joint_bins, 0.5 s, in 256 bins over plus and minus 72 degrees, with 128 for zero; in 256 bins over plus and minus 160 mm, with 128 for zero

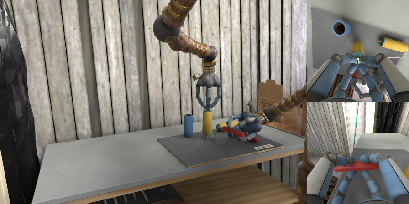R joints 52 26 -80 43 115 -88 11, 509 -94 100, -14 98 -13, 67 0 -74, 32, tips 0 -26 177, 26 -4 177, -2 26 177, -26 5 177. L joints 11 60 -93 71 61 -79 -146, 687 -68 206, 1 2 -100, 86 -51 0, 17, tips 0 18 179, 18 1 178, 0 -19 179, -18 -2 179. Torso joints 599. Base. Camera -389 669 491, 92 -35 -20, -36 -93 -4

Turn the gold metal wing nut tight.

128 128 128 128 128 128 128 23 128 128 128 128 128 128 128 128 128 128 128 128 127 115 149 129 110 115 217 22 128 128 128 129 128 129 128 128 128 127 129 128 128 128 128 128
